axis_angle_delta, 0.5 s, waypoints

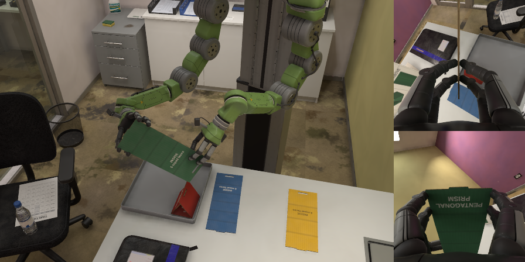R 700 -125 425, 63 75 19, 60 -31 -74, 113, tips 19 -65 148, 18 64 148, -18 64 147, -18 -65 147. L 571 37 301, 60 -31 -74, -67 -69 -25, 1, tips 18 7 147, 18 -10 147, -18 -9 147, -18 8 148. Base. Camera 1363 602 1250, -63 -44 -64, -55 83 -2

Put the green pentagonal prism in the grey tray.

right position: -4.0 -2.0 -2.5; rotation: -0.59 0.32 0.74 11.8; gripper: 9.9; thumb: 0.0 2.6 0.2; index: 0.0 -4.1 0.1; middle: 0.0 -4.3 0.0; ring: 0.0 4.5 0.1
left position: 0.0 -0.1 0.0; rotation: 0.60 -0.31 -0.74 36.1; gripper: 0.0; thumb: 0.0 -2.6 -1.5; index: 0.0 3.4 -2.2; middle: 0.0 3.7 -2.4; ring: 0.0 -3.6 -2.5
base: 0.1 0.0 0.0
